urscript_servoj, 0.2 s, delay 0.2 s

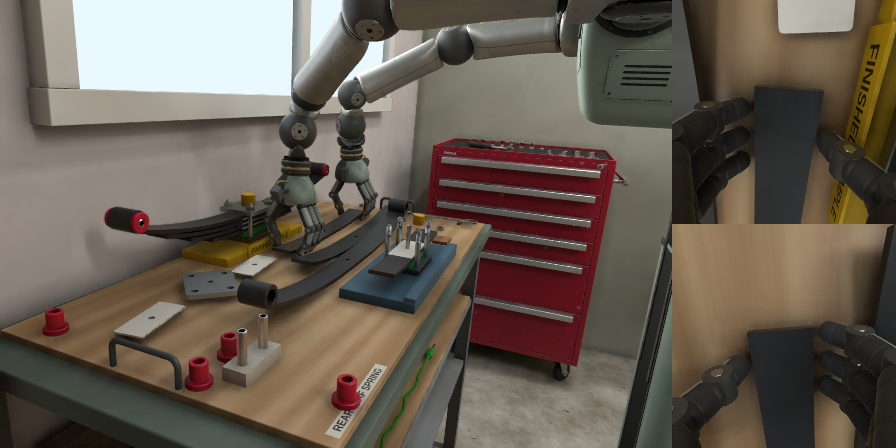R joints 88 19 -124 59 -65 12 -47, 632 -251 32, -3 -12 -99, -100 -1 3, 51, tips 0 -35 145, 23 33 147, 0 33 146, -23 33 147. L joints 88 4 -125 56 -62 14 -33, 628 99 31, 0 7 -100, 100 0 0, 50, tips 0 34 145, 23 -33 147, 0 -33 146, -23 -33 146. Torso joints 806. Base. Camera 150 967 343, 39 -89 -26, -91 -41 5
servoj([1.5405, 0.3234, -2.1705, 1.0220, -1.1273, 0.2122, -0.8184]) # right
rq_move(152) # right
set_thumb([0.000, -0.035, 0.145]) # right
set_index([0.023, 0.033, 0.147]) # right
set_middle([0.000, 0.033, 0.146]) # right
set_ring([-0.023, 0.033, 0.147]) # right
servoj([1.5350, 0.0666, -2.1748, 0.9818, -1.0857, 0.2486, -0.5742]) # left
rq_move(154) # left
set_thumb([0.000, 0.034, 0.145]) # left
set_index([0.023, -0.033, 0.147]) # left
set_middle([0.000, -0.033, 0.146]) # left
set_ring([-0.023, -0.033, 0.146]) # left
set_torso([0.806])
set_base([0.000, 0.000, 0.0000])

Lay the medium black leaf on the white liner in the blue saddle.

servoj([1.5383, 0.3221, -2.1714, 1.0203, -1.1255, 0.2107, -0.8178]) # right
rq_move(173) # right
set_thumb([0.000, -0.030, 0.145]) # right
set_index([0.023, 0.027, 0.147]) # right
set_middle([0.000, 0.028, 0.146]) # right
set_ring([-0.023, 0.028, 0.147]) # right
servoj([1.5342, 0.0640, -2.1772, 0.9779, -1.0854, 0.2503, -0.5750]) # left
rq_move(175) # left
set_thumb([0.000, 0.029, 0.145]) # left
set_index([0.023, -0.028, 0.147]) # left
set_middle([0.000, -0.028, 0.146]) # left
set_ring([-0.023, -0.029, 0.146]) # left
set_base([0.000, 0.000, -0.0002])
